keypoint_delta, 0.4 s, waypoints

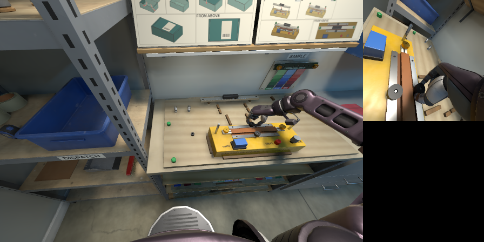R 337 444 374, 0 100 0, -81 0 58, 13, tips 13 21 105, 13 56 106, 5 37 62, -9 34 55, -18 33 50. Base. Camera 546, 0 75 66, 100 0 0

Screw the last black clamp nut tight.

R500500500490500508510500493t500512497i502488497m500500494r500500495l500500497
